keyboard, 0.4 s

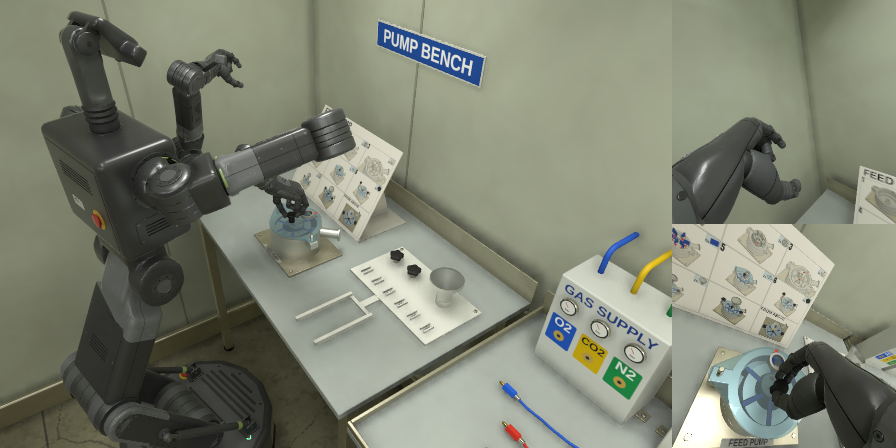R -129 785 1129, 3 100 5, 97 -4 24, 16, tips 15 31 124, 23 61 126, 6 63 125, -10 43 56, -22 42 51. L -288 481 1408, 52 64 56, 14 59 -80, 34, tips 15 -13 124, 15 -81 126, 6 -43 74, -10 -41 66, -21 -39 60. Base. Camera 910, 0 59 81, 100 0 0

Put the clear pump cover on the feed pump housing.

R> f3 x15 thumb -2 -14 7 index 1 8 3 middle 1 7 3 L> x1
